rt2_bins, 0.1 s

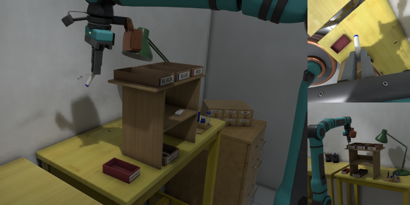R 416 460 324, 9 10 -99, 92 38 12, 10. Camera -338 393 451, 95 -14 -29, -14 -99 4

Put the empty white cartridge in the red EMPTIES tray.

0 126 127 126 125 127 144 238
